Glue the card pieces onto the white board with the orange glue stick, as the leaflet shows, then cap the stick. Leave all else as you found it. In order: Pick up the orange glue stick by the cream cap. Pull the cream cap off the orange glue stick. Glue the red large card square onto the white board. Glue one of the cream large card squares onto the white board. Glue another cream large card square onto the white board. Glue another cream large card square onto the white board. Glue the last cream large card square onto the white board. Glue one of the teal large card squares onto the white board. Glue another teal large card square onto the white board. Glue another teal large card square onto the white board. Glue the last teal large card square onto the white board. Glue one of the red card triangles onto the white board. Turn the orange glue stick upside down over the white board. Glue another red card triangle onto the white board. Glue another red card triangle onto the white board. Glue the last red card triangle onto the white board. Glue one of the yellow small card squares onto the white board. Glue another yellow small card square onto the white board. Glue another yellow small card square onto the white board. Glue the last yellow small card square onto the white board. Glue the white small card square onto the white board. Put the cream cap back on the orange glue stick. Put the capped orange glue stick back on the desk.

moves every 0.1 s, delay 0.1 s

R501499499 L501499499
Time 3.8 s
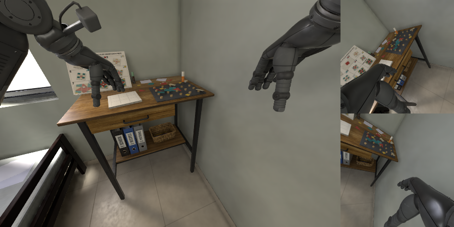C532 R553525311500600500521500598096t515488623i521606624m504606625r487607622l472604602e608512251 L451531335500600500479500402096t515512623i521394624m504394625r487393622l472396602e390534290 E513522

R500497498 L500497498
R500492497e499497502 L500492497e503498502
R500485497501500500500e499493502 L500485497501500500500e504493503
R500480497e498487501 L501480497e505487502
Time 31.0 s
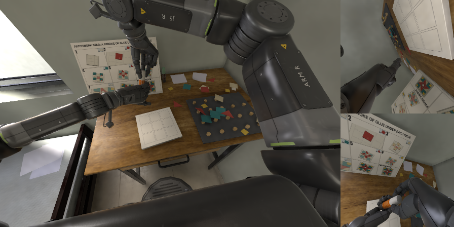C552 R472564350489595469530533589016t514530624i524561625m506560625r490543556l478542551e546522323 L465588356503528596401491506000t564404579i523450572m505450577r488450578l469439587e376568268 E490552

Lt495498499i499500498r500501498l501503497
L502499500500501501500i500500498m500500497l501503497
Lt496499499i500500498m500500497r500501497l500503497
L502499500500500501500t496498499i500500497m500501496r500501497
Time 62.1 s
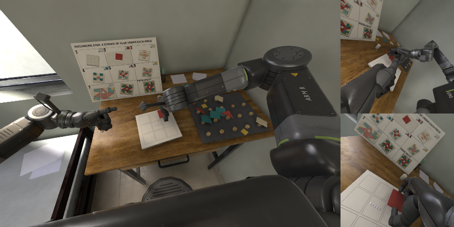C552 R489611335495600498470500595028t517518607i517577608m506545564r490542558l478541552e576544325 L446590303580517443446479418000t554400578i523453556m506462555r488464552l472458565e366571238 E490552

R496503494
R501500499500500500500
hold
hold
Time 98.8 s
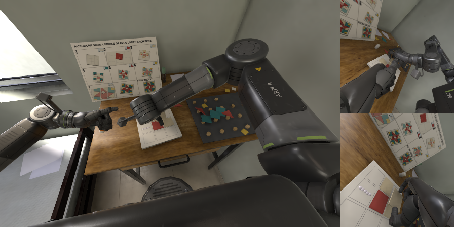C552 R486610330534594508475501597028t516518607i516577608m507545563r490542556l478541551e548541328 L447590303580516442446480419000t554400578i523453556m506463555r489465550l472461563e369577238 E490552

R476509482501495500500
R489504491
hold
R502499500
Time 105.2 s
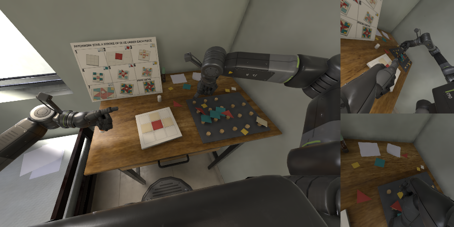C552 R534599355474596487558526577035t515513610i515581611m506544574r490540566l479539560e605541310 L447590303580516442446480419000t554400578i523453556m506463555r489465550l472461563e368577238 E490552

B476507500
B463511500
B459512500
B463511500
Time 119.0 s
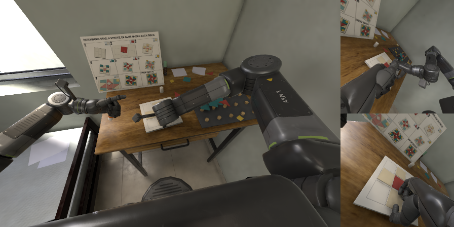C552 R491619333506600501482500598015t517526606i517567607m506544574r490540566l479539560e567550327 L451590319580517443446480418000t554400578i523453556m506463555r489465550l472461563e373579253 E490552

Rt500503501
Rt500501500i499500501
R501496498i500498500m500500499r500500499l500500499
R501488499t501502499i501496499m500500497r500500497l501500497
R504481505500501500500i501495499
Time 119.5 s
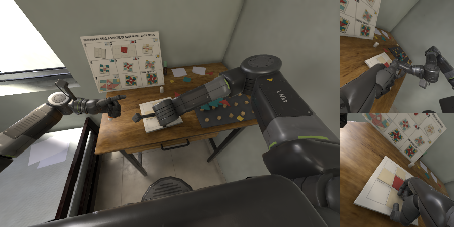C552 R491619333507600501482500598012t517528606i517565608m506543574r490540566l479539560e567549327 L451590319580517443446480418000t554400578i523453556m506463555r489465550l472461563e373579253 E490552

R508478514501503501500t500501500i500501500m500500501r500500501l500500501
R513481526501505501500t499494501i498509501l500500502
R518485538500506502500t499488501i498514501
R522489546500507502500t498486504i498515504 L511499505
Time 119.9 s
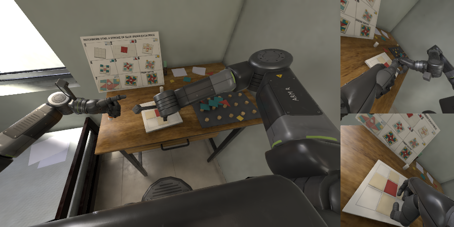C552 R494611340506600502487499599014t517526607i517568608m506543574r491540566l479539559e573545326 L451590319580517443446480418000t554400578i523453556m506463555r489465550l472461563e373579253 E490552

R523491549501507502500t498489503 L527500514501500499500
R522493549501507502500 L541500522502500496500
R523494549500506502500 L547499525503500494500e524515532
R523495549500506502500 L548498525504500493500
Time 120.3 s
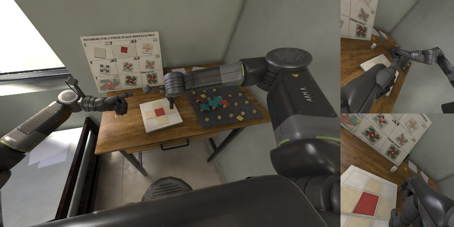C552 R501608358504600501495499600033t515514610i516580611m506543574r491540566l479539560e579544324 L460590324581515443446482418000t554400578i523453556m506463555r489465550l472461563e377582260 E490552

R523496549501506502500 L548498524504499493500
R522498548501505502500 L547499524503499493500
R522498548501505502500 L547498524503499493500
R522499548501506502500 L547498524504499493500e538511529
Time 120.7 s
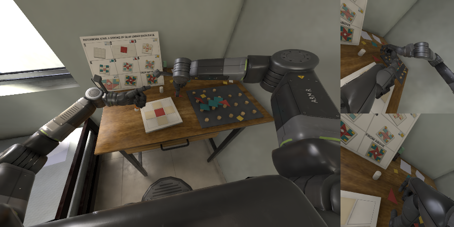C552 R511607380501600500504499600034t515513610i516580611m506543574r491540566l479539560e582545323 L481590336582509443444492418000t554400578i523453556m506463555r489465550l472461563e393590276 E490552

R522499548501506502500 L547499525504499493500
R522500549501506502500 L547501525504499492500
R521501548501506502500 L546502524505499491500
R520503548501507502500 L542505521505499491500
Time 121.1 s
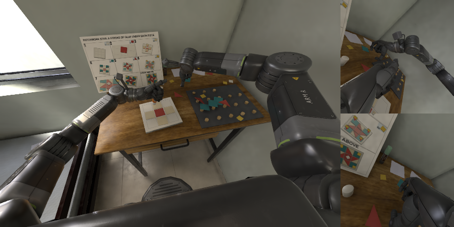C552 R519608398499600500511500599034t515513610i516580611m506543574r491540566l479539560e579547324 L497590345583504444444501417000t554400578i523453556m506463555r489465550l472461563e406594284 E490552

R520504548501507502500 L534509517504500491500
R518507543501507502500 L522509511503500493500
R514509536501506502500 L510505504
R508509522501505501500
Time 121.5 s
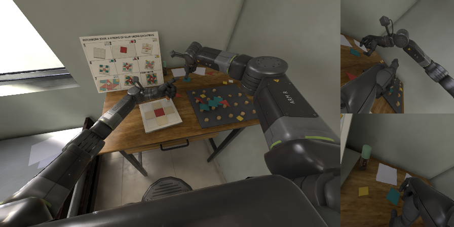C552 R528610419495600501522501598034t515513610i516580611m506543574r491540566l479539560e564553327 L512593353583497444445513418000t554400578i523453556m506463555r489465550l472461563e426598289 E490552

R502504509
hold
hold
hold
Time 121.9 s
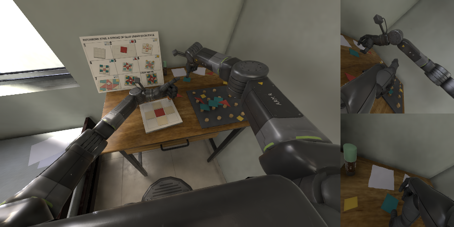C552 R529612423494600501525500597034t515513610i516580611m506543574r491540566l479539560e560554327 L512593353583497444445513418000t554400578i523453556m506463555r489465550l472461563e426598289 E490552

hold
hold
R498498497 L498498499
R497498497 L497498499
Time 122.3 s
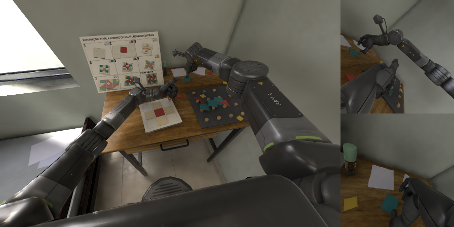C552 R529613423494600502525500597034t515513610i516580611m506543574r491540566l479539560e560554327 L512593353583497444445513418000t554400578i523453556m506463555r489465550l472461563e426598289 E490552

R498498497
hold
hold
R500510497
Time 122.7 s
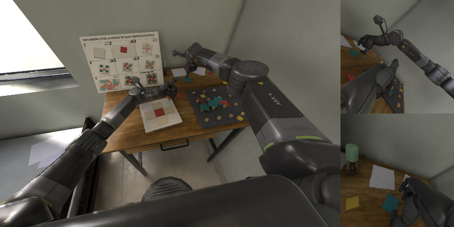C552 R529613423495600502525500597034t515513610i516580611m506543574r491540566l479539560e560554327 L511593353583497444445513418000t554400578i523453556m506463555r489465550l472461563e426598289 E490552

R500521495
R500524495
R500517497
R499509498
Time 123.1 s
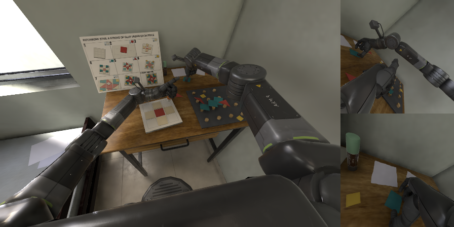C552 R529620422495600501525500597034t515513610i516580611m506543574r491540566l479539560e560558327 L511593353583497444445513418000t554400578i523453556m506463555r489465550l472461563e425598289 E490552

R499505498 L499499498
R499501498 L499503497
R499501498t501503497i500498496 L498508497501499500500e499501499
R499502498499500500500t501505497i500496497 L498509498
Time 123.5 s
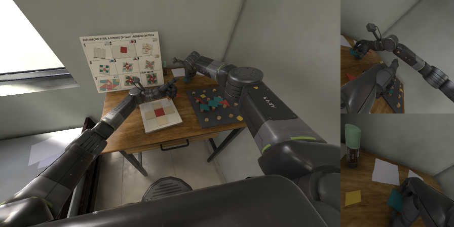C552 R529622423494600502525500597034t515513610i516580611m506543574r491540566l479539560e559559327 L511594353583497444445514418000t554400578i523453556m506463555r489465550l472461563e425598289 E490552

R499502498 L498505499
Rt501504499i501496499 L496502498
R500500498t501505500i501495500 L492500496
Rt500502499i500498499r500500499 L489500495
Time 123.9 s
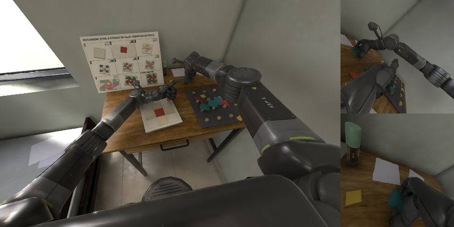C552 R529623422494600501525501597028t516517607i516577608m506543574r491540566l479539560e559560327 L511596353583497445446514417000t554400578i523453556m506463555r489465551l472461563e425599289 E490552

R500499498t500505499i501496499m500500497r500500497l500500498 L489500495
R499496498 L490500496
R500491498i501495499m500500497r500500497l501500497 L489500496
R500484499i500495499m500500497r500500497 L489500496
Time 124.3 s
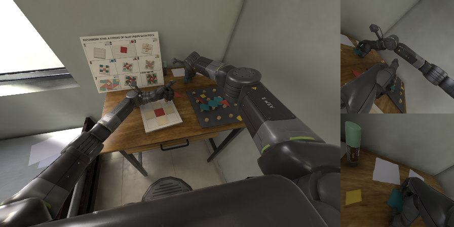C552 R529622422494600501525501597028t516518607i517577608m506544571r491540564l479539558e559559327 L507596351583498445446514417000t554400578i523453556m506463555r489465551l472461563e421599287 E490552

R500481499m500500497l501500497 L490500495
R499486498m500500497r499500497 L493500497
R499494498m500500497r499500497l500500498 L496500498
hold
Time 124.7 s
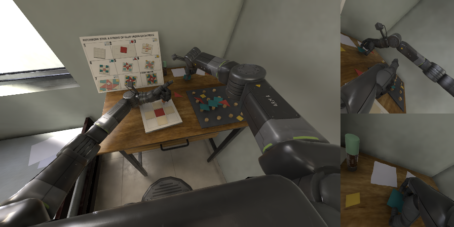C552 R529617422494600501525501597028t516518607i516577608m506544568r490540560l479539555e560557327 L504596350583498445445514417000t554400578i523453556m506463555r488465551l472461563e419600286 E490552

R499498499m500500497r500501498l500501498
hold
R496493494500498499500 L498497499
R493484487500495499500 L498491498
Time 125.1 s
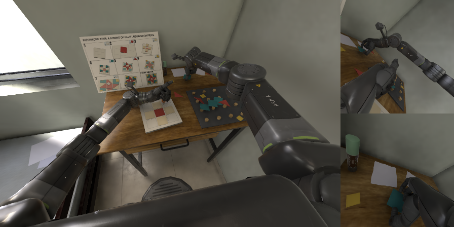C552 R528617422494600501525501597028t516518607i516577608m506544565r490541558l479540553e561556327 L503596350583498445445514417000t554400578i523453556m506463555r488465551l472461563e419600286 E490552

R487478477500492500500m500501500r500501499l500501499 L492486495498500502500e490499497
R480480465500488500500 L483483488497500506500e477496493
R474485456500486500500 L469485481496500509500
R472489453500487500500 L458488474495500511500
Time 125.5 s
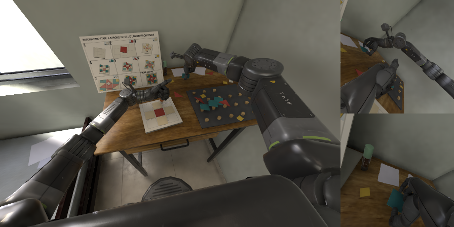C552 R522610412495600501512500599028t516518607i516577608m506544565r490542557l478541552e573550325 L499591347583500445445509417000t554400578i523453556m506463555r489465550l472461563e410598282 E490552

R471493453499488500500 L451494471495500511500
R470495453499488500500 L449497470495501510500
R471497453499488500500 L449499470495501509500e456482471
R472500453499488500500 L450499469496501509500e459480469
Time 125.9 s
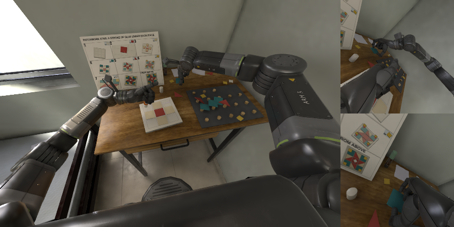C552 R511607394495600500495500600028t516518607i516577608m506544565r490542557l478541552e580548324 L480590336583509445445495417000t554400578i523453556m506463555r489465550l472461563e391592271 E490552

R473502453499487500500 L450499469496501509500e463479467
R472504454500486500500 L451498469496501509500e468479467
R475508459500486501500 L454499472496501507500e473481469
R481512467499488501500 L461499476497501505500
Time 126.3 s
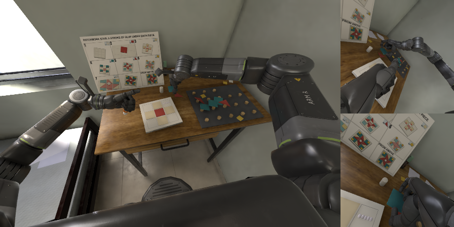C552 R500609376496600499477500597028t516518607i516577608m506544565r490542557l478541552e581548323 L460590324581516444446483417000t554400578i523453556m506463555r489465551l472461563e377584257 E490552

R488511478499491500500 L473498483
R495507489 L487498491
hold
hold
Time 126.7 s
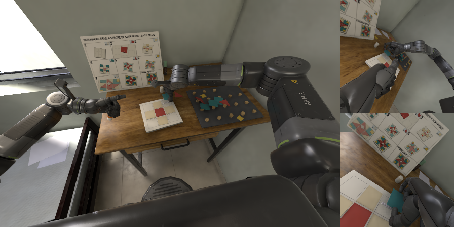C552 R496613369496600498467500594028t516518607i516577608m506544565r490542557l478541552e581549324 L450590319581517443446480418000t554400578i523453556m506463555r489465551l472461563e374581252 E490552

hold
R501498499
hold
R502498499 L502499499
R503498500 L503499499
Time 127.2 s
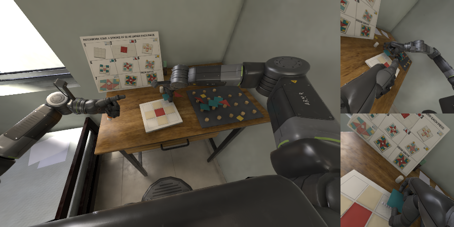C552 R496613368496600498467500594028t516518607i516577608m506544565r490542557l478541552e581549324 L450590319580517443446480418000t554400578i523453556m506463555r489465551l472461563e374581252 E490552

hold
hold
hold
R498504492500500502500
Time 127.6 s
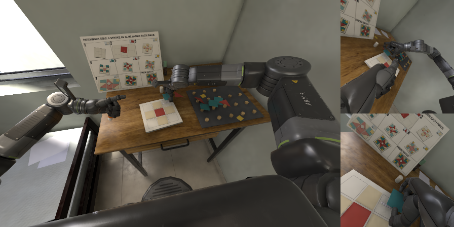C552 R496612369496600498467500594028t516518607i516577608m506544565r490542557l478541552e582549323 L451590319580517443446480418000t554400578i523453556m506463555r489465551l472461563e374581252 E490552

R496510485500499503500
R495513483
R497512488501500501500
R498510493
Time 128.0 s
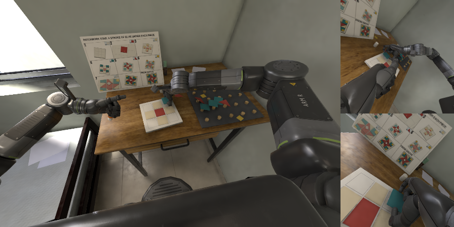C552 R494617364493600498467499594028t516518607i516577608m506545565r490542557l478541552e582552323 L451590319580517443446480418000t554400578i523453556m506463555r489465551l472461563e374581253 E490552

R500507497
R501503499
Rt500503499i501496499
Rt500501500i500499500
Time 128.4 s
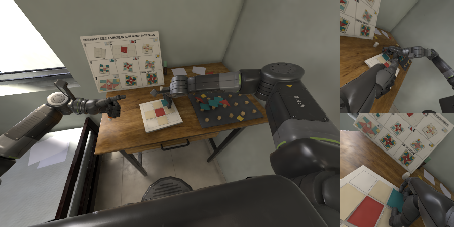C552 R494619363493600499467499594028t516518607i516577608m506544565r490542557l478541552e582554323 L451590319580517443446480418000t554400578i523453556m506463555r489465550l472461563e374581252 E490552

R501497499t500499500i500501500
R501496499t500498500i500502500
R501496499t500502499i500499499m500499509r500499509l500498508
Rt500505499i500495499m500499508r500499507l501498506
